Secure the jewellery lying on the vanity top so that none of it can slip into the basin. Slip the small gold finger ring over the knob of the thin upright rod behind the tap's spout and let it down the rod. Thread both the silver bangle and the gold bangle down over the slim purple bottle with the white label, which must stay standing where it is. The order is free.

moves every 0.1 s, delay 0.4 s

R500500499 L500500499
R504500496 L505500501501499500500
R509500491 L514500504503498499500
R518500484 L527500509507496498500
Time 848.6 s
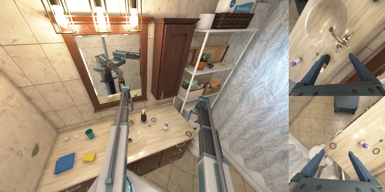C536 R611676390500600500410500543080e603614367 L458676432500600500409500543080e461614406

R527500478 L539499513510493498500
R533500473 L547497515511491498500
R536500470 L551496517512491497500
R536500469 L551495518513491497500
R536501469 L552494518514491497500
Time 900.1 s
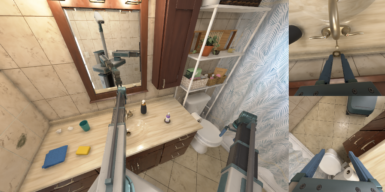C536 R661676350500600500410500543080e644614331 L442672448489594532406500467025e453614402

R500509499e500509500 L500509500e500509500
R500517499e500517500 L500517499e500517500
R500522500e500521500 L500522499e500521499
R500520500e500520500 L500520499e500520500
R499514500e500513500 L500513500e500513500
R499505499
hold
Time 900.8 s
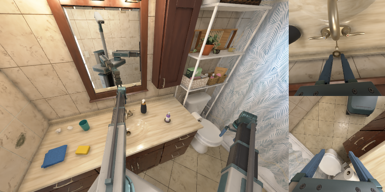C536 R661676350500600499410500543080e644615331 L442672448489594532406500467025e453615402

hold
L500500499
hold
L499500500
L497500501
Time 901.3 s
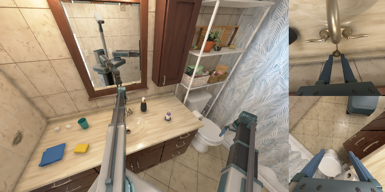C536 R661676350500600500410500543080e644614331 L442672448489594532406500467025e453614403

L497500502
L498500501
L499500500
hold
hold
hold
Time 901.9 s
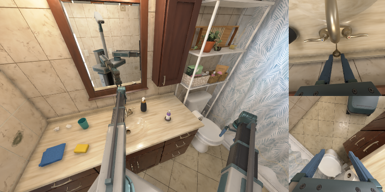C536 R661676350500600500410500543080e644614331 L442672449489594532406500467025e453614403

R500502500 L500502499
R500506500e500506500 L500506499e500506500
R500510499e500510500 L500510500e500510500
R500510499e500510500 L500510500e500510500
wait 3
L500501500500500500500
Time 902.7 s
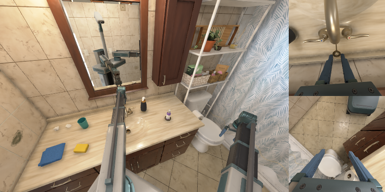C536 R661676350500600500410500543080e644614331 L441672449489594532406500467025e452614403

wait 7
L500501500500500500510
L500501500500500500508
hold
hold
hold
hold
L500500499
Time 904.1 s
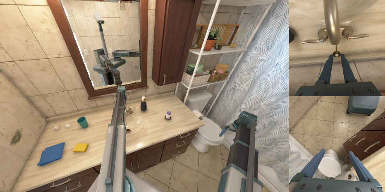C536 R661676350500600500410500543080e644614331 L441672449488594532406500467025e452614404

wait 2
R500498499 L500498499
R500493499e500493500 L499493499e500493500
R500487499e500487500 L499487499e500487500
R499485500e500485500 L500485499e500485500
R500489500e500489500 L500489500e500489500
L500496500
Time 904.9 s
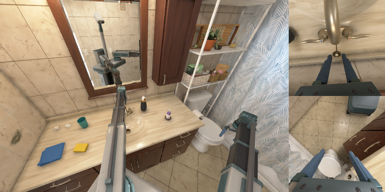C536 R661676350500600500410500543080e644614331 L442672449488594532406500467033e453614403

R500500499
hold
hold
hold
L500503499497500499486
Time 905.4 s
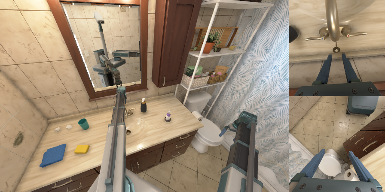C536 R661676350500600500410500543080e644614331 L441672449489594532406500467033e452614404

L500505498494500498500
L501507498489500496500
L501508497485500495500
L501507498484500494500
L500505498486500495500
L500502498489500496500
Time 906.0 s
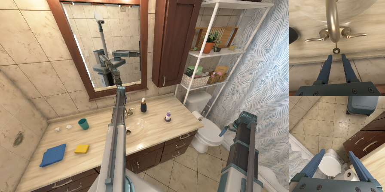C536 R661676350500600500410500543080e644614331 L442674448491597524406500467019e451614408

L500501498492500497500
hold
hold
L501500499
hold
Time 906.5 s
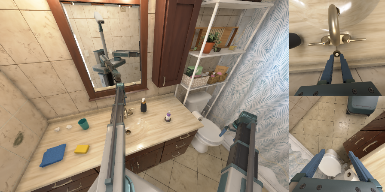C536 R661676350500600500410500543080e644614331 L442676448499600501406500467019e447614422

L500500499499500500500
hold
L500500500500500500500
hold
R500501499 L500501499
R500502500 L500502499
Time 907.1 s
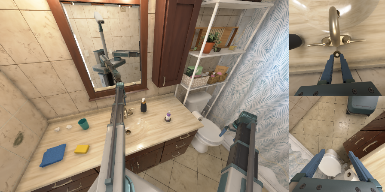C536 R661676350500600500410500543080e644614331 L442676447500600500406500467019e447614423

hold
hold
hold
hold
R500502499 L499501499
L499502499
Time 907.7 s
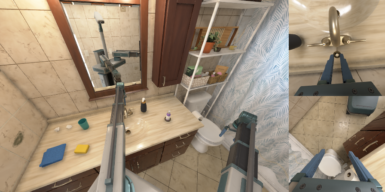C536 R661676350500600500410500543080e644614331 L442676448500600500406500467019e447614422

hold
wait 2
R499501499 L500501500
R499502499 L500502500
hold
hold
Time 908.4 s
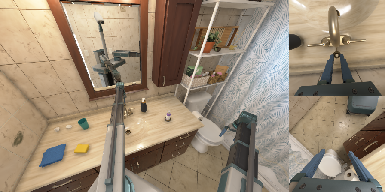C536 R661676350500600500410500543080e644614331 L442676447500600500406500467019e447614422

hold
L500502500
R500502500 L500503500
R500503500
hold
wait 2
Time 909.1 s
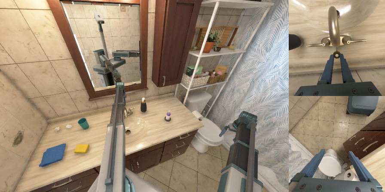C536 R660676350500600500410500543080e644614332 L442676448500600500406500467019e447614423

hold
hold
hold
hold
hold
L500503500
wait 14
R499502501
hold
hold
hold
hold
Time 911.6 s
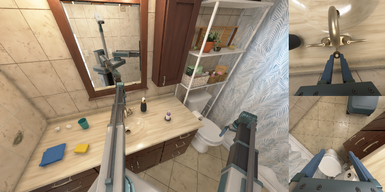C536 R660676350500600500410500543080e644614332 L442676448500600500406500467019e447614423

hold
R500501502
hold
hold
hold
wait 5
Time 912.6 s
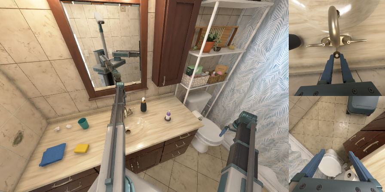C536 R661676350500600500410500543080e644614332 L442676448499600500406500467019e446614424

hold
hold
R499501501
hold
hold
hold
hold
L500503500
hold
hold
R500502501
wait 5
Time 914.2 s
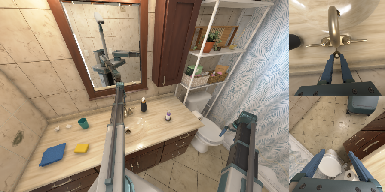C536 R661676350500600500410500543080e644614332 L442676448499600500406500467019e446614424

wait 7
R499501501
hold
hold
hold
L500502500
R499502501
hold
hold
hold
L500503500
hold
hold
hold
hold
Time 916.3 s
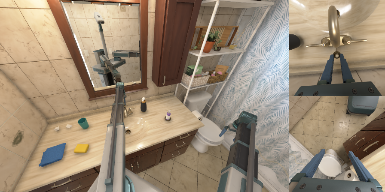C536 R661676350500600500410500543080e644614332 L442676448500600500406500467019e447614423

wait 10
R500501501
hold
hold
hold
R499502501
L500503500
hold
hold
hold
hold
